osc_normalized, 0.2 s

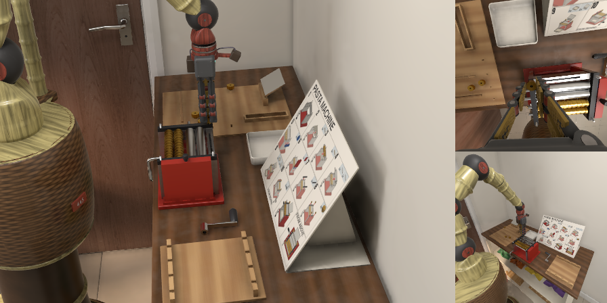R 443 303 161, 0 0 -100, 42 -91 0, 23. Base. Camera 1178 -1131 1026, -37 77 -52, 91 40 -5

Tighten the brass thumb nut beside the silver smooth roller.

[0.000, 0.000, 0.000, 0.000, 0.000, 0.000, 0.77, 0.000, 0.000, 0.000]
